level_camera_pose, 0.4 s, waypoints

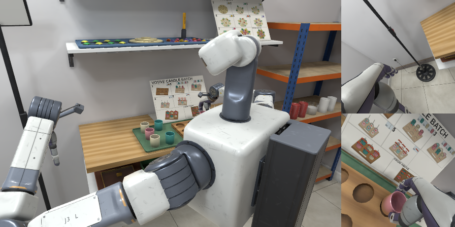R 227 598 1409, 0 100 0, -38 0 93, 46, tips 15 16 124, 24 77 125, 6 77 125, -10 42 56, -22 41 51. L -400 439 663, 0 100 0, 73 0 -68, 96, tips 15 12 123, 21 -106 124, 4 -106 125, -12 -107 122, -28 -104 102. Base. Camera 675, 1 39 92, 100 -2 0
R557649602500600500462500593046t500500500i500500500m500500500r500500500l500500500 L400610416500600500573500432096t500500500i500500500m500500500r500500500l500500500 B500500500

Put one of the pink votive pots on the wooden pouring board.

R557653602501600501462500593032t501521496i499490499m500488498l501499501
